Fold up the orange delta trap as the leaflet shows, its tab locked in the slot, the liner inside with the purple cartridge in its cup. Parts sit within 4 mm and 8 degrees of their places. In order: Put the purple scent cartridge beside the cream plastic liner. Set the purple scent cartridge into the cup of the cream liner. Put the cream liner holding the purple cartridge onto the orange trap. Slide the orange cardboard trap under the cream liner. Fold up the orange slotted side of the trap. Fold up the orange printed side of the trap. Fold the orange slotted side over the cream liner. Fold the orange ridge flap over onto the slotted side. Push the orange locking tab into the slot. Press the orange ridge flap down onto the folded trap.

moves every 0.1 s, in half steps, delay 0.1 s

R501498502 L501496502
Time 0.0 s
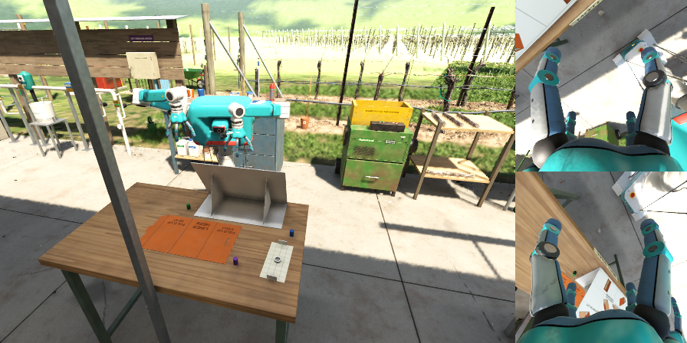C528 R396622581499600500600501498126t500427623i572500623m500572623r428500623e335580620 L473638567500600500400500503126t500573623i573500623m500427623r427500623e533596607

R501492502e498506496 L501492502
R499480503e498510490 L501480502e500490500
R499466503e499504487 L499466503e498480501
R499454503e503494488 L499454503e496468502
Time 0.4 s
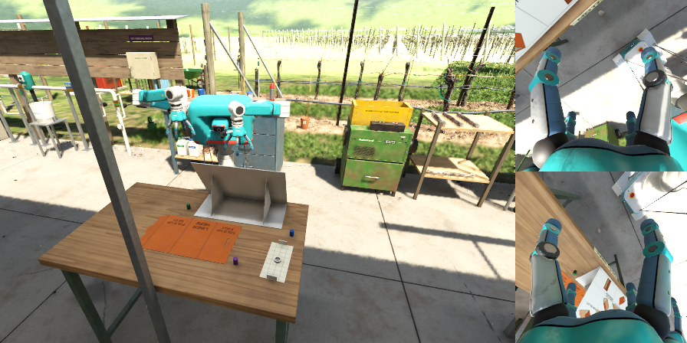C528 R396620581499600500600501498126t500427623i572500623m500572623r428500623e335581619 L473635567500600500400500503126t500573623i573500623m500427623r427500623e533595607

R501444502e506486489 L499444503e496460502
R501444502e507482491 L499444503e496460502
R501448502498500501500e506476493 L501448502e499458503
R499454503e505474496 L501454502e499460503
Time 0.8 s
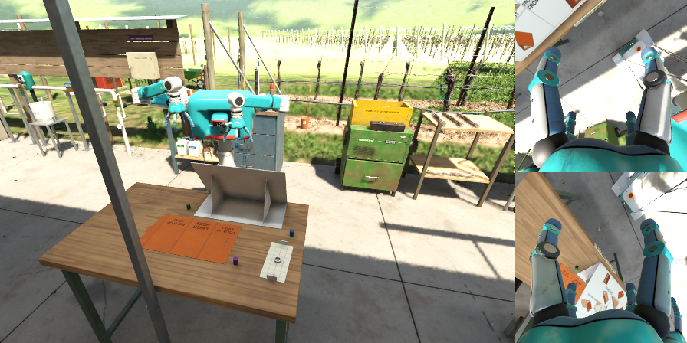C528 R396608581500600500600500498126t500427623i572500623m500572623r428500623e336578617 L473624568500600500400500503126t500573623i573500623m500427623r427500623e532586608

R501460502e503476497 L501460502e499464503
R501464502e505480496 L501462502e498466501
R501464502e505480496 L501464502e498468501
R499466503e505482496 L499464503e498470501
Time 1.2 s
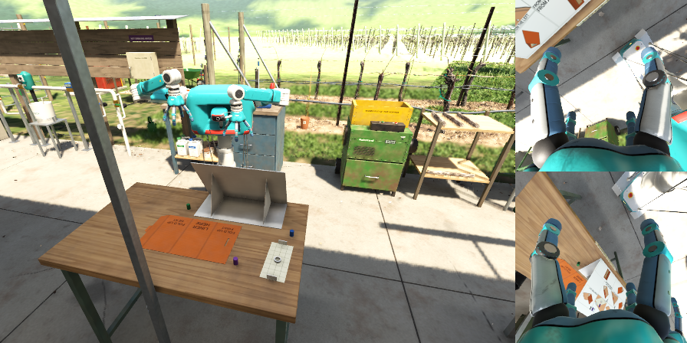C528 R396600581499600500600501497126t500427623i572500623m500572623r428500623e337573616 L473616567500600500400500503126t500573623i573500623m500427623r427500623e532578608

R499466503e504484494 L499468503e500474500
R499470503e504486494 L499470503e500472500
R501482502e504496494 L501480502e502480499
R501494502e504506494 L501494502
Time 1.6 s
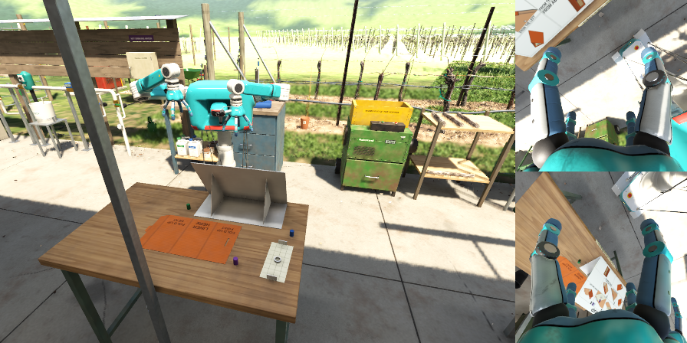C528 R396594581499600500600501497126t500427623i572500623m500572623r428500623e338569615 L473609568500600500400500503126t500573623i573500623m500427623r427500623e532571608

hold
hold
hold
hold
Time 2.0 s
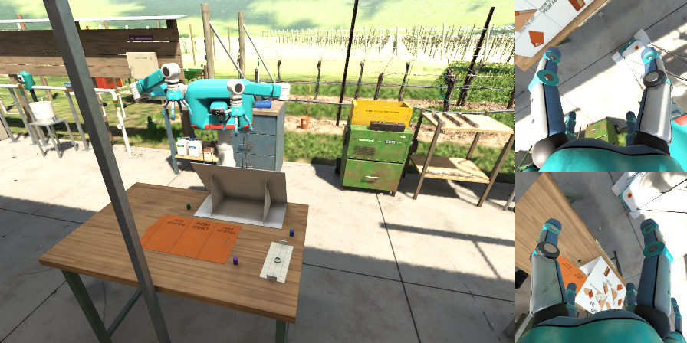C528 R396594581499600500600501498126t500427623i572500623m500572623r428500623e338570614 L473610567500600500400500503126t500573623i573500623m500427623r427500623e532571608

B500500502
B501500507
B502500517
B503500527
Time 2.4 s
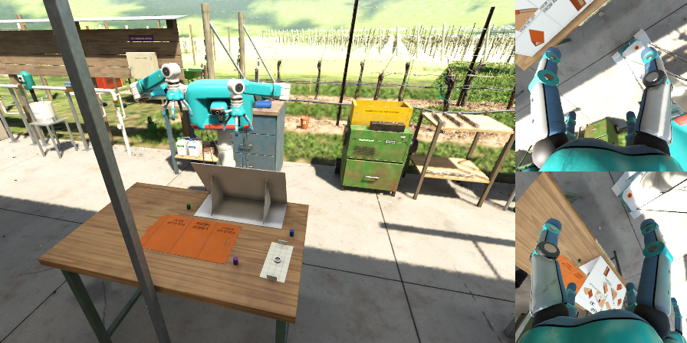C528 R397594580499600500600501499126t500427623i572500623m500572623r428500623e339570613 L474610567500600500400500502126t500573623i573500623m500427623r427500623e532571608

B504501535
B506503541
R502498499 L503498501 B507504547
B508506551
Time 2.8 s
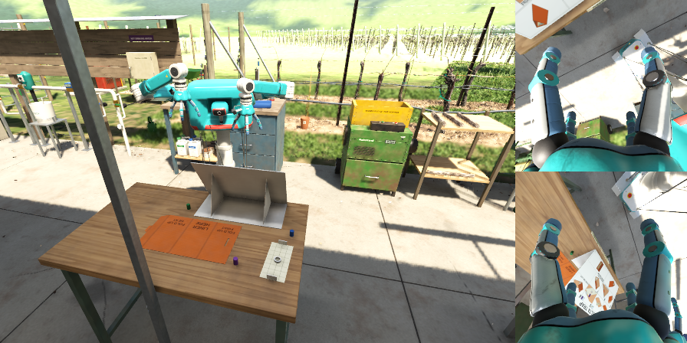C528 R409593574499600500599501510126t500427623i572500623m500572623r428500623e346570602 L487609571500600500400500490126t500573623i573500623m500427623r427500623e539571617

B508508556
B509510559
B510513560
B511515565
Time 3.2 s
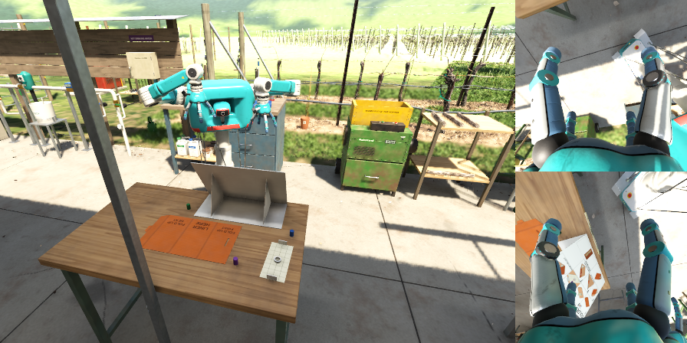C528 R431594567499600500596501530126t500427623i572500623m500572623r428500623e363570582 L509609579500600500404500471126t500573623i573500623m500427623r427500623e550571633

R504498500 B512518565
L503498501 B514520563
B515523561
B514526560
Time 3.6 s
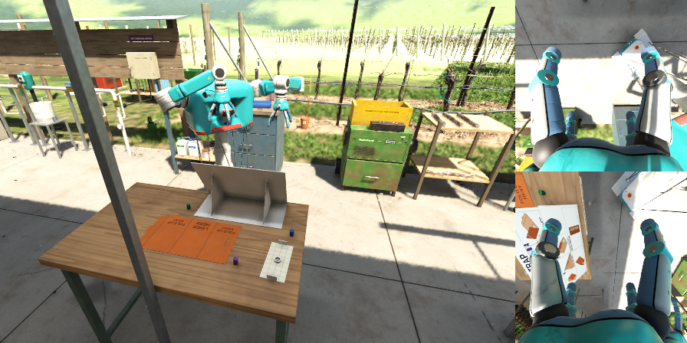C528 R461593563500600499585501553126t500427623i572500623m500572623r428500623e391570562 L533609595500600500415500448126t500573623i573500623m500427623r427500623e560571658

B513528559
B513531556
B513534553
B512537551
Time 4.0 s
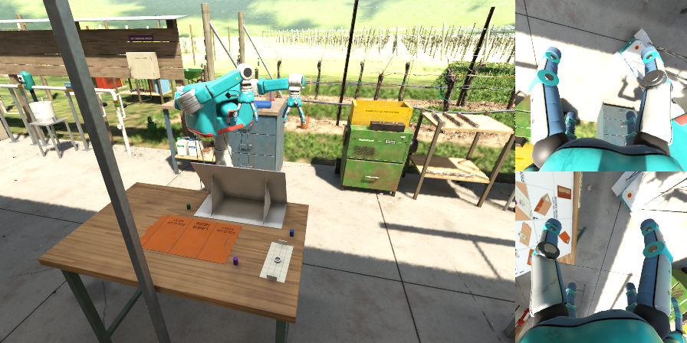C528 R490593566500600499570501571126t500427623i572500623m500572623r428500623e423570547 L553609613500600500429500429126t500573623i573500623m500427623r427500623e563571681

B510539546
B509542540
B508544534
B507547528
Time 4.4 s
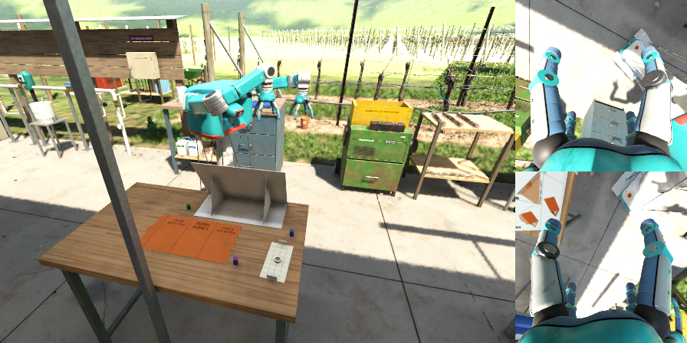C528 R514593572500600499554501584126t500427623i572500623m500572623r428500623e453570541 L566609632500600500445500416126t500573623i573500623m500427623r427500623e563571701

B505548522
B504550515
R494496501500500500500 B502552506
L497496499 B500553497
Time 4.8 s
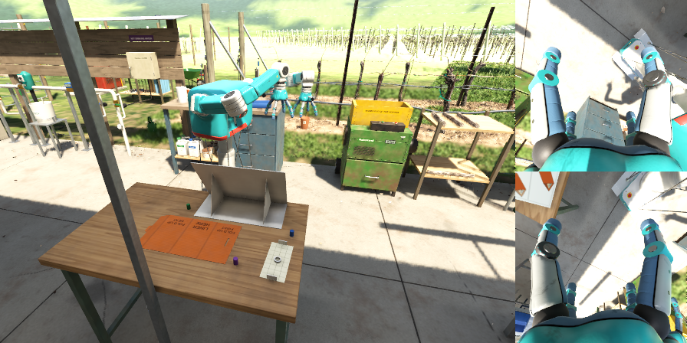C528 R529594578500600499544501590126t500427623i572500623m500572623r428500623e473570540 L573610644500600500456500410126t500573623i573500623m500427623r427500623e560571713

B499554491
hold
B500554489
B505554495
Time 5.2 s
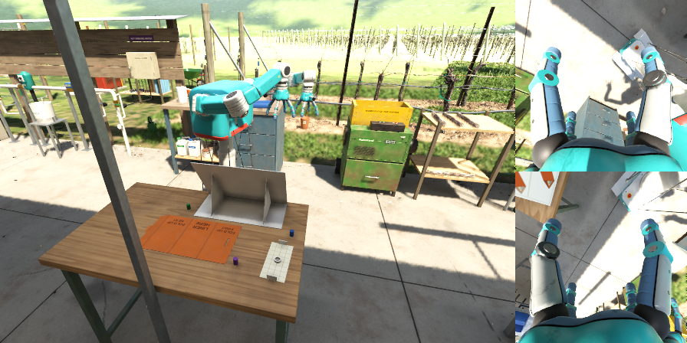C528 R530594578500600499544501590126t500427623i572500623m500572623r428500623e476570539 L574610642500600500456500410126t500573623i573500623m500427623r427500623e561571713

B512554489
L506502498 B517554482
B522554480
B528553479
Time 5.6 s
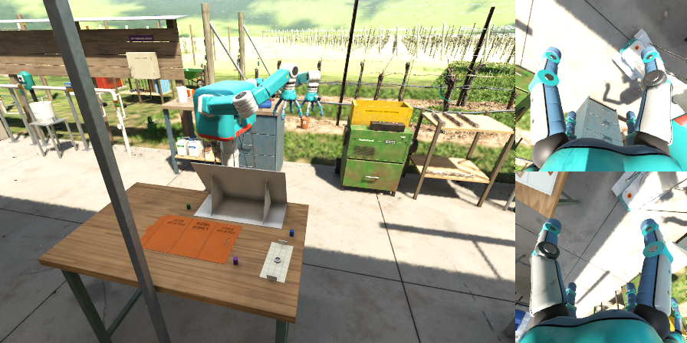C528 R540594577499600499541501591126t500427623i572500623m500572623r428500623e486570537 L582610643500600500459500409126t500573623i573500623m500427623r427500623e566571714

B533553479
B538552480
B543551481
B547550481
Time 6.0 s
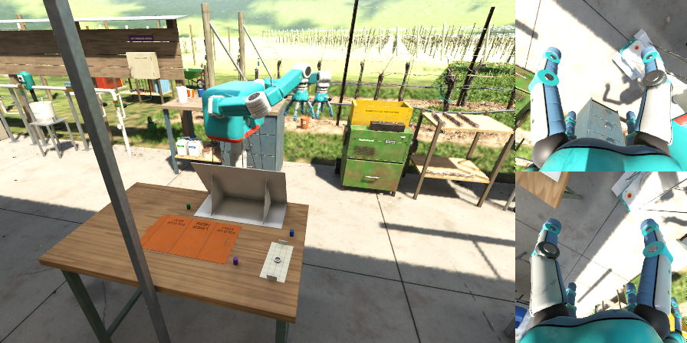C528 R556594570500600499540501592126t500427623i572500623m500572623r428500623e501570531 L598610637500600500459500409126t500573623i573500623m500427623r427500623e580571708

R494496502 B552550480
B556549480
B559548481
B563547481
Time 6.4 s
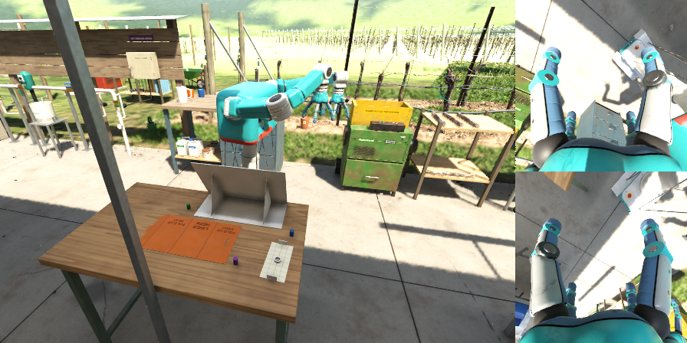C528 R579594561500600499539501592126t500427623i572500623m500572623r428500623e523570521 L620609628500600500460500408126t500573623i573500623m500427623r427500623e601571699

B565546481
B566545481
B569544481
B570543481
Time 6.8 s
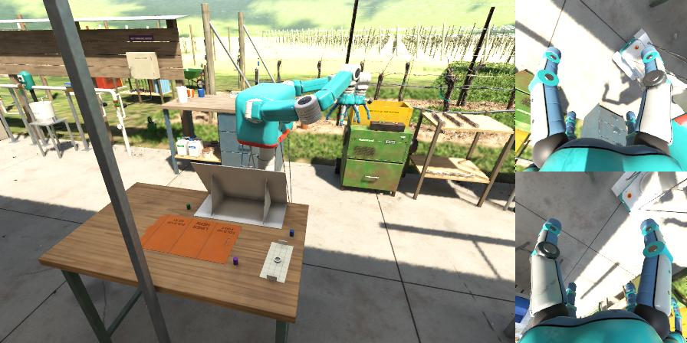C528 R607594550500600499539501592126t500427623i572500623m500572623r428500623e552570510 L648609618500600500461500408126t500573623i573500623m500427623r427500623e628571688

B572541481
B572540481
B570539481
B570538481
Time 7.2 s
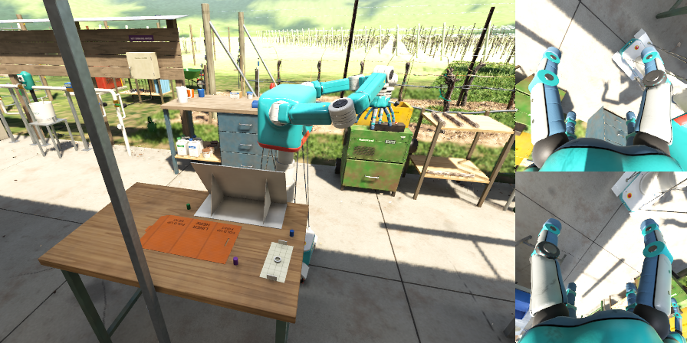C528 R638594538500600499538501593126t500427623i572500623m500572623r428500623e583570498 L678610606500600500462500407126t500573623i573500623m500427623r427500623e657571677

B569537481
B567536481
B565535481
B563534481
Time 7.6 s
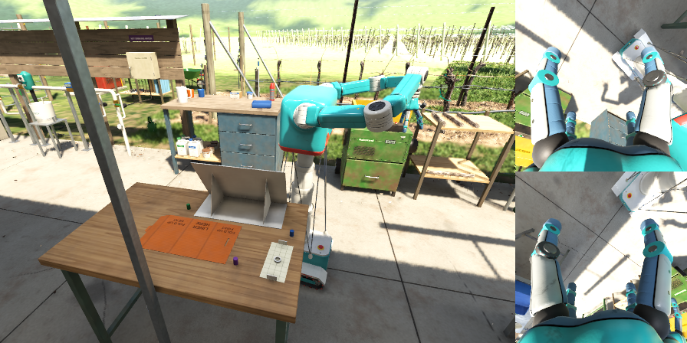C528 R668594528500600499537501593126t500427623i572500623m500572623r428500623e613570486 L707610596500600500463500407126t500573623i573500623m500427623r427500623e685571667

B559533480
L496496500 B557533480
B552532480
B548531480
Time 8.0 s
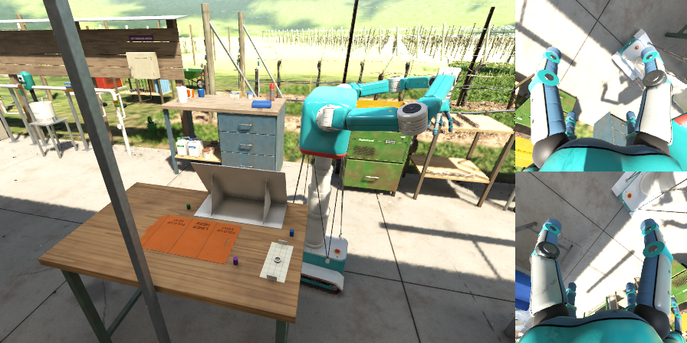C528 R694594519500600499536501593126t500427623i572500623m500572623r428500623e640570477 L732610587500600500464500407126t500573623i573500623m500427623r427500623e710571657

B544530479
B540530479
B534529479
B529529478
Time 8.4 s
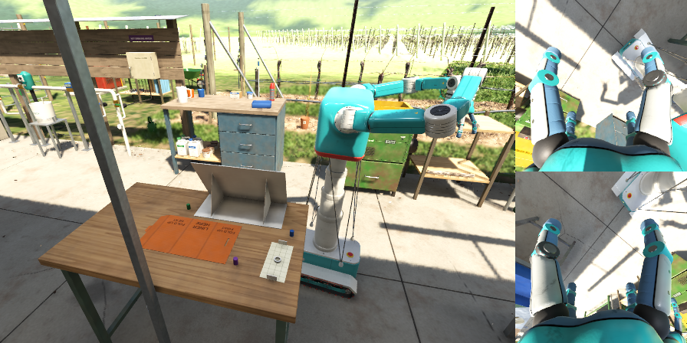C528 R713594512500600499535501594126t500427623i572500623m500572623r428500623e660570469 L751610581500600500465500406126t500573623i573500623m500427623r427500623e729570650

B524529478
R496496500 B518528478
B511528478
B506528477
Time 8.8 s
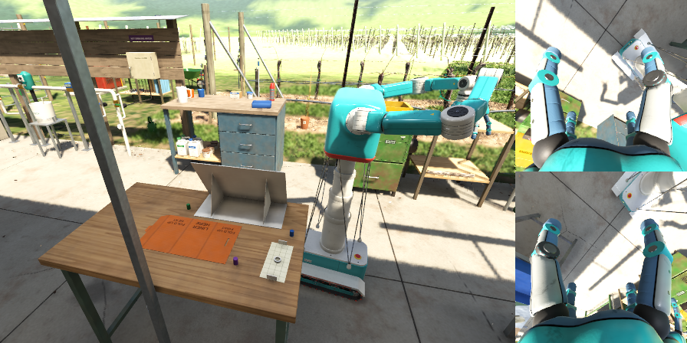C528 R723594508499600499535501594126t500427623i572500623m500572623r428500623e672570465 L761610577500600500465500406126t500573623i573500623m500427623r427500623e740570647

hold
B499528477
B499526488
B502525488
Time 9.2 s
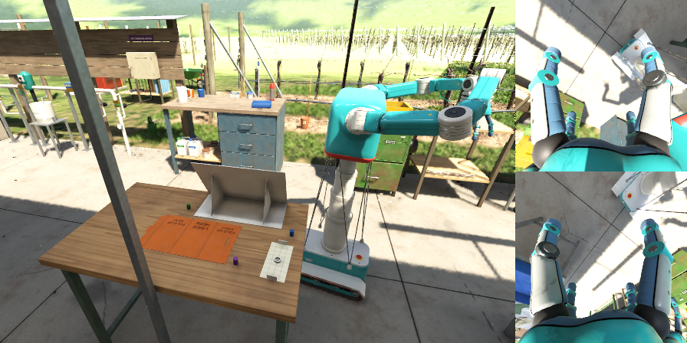C528 R721594504500600499538501592126t500427623i572500623m500572623r428500623e670570463 L762609572500600500461500408126t500573623i573500623m500427623r427500623e745571642

B505525479
B507525467
B509525454
L496496500 B511524443
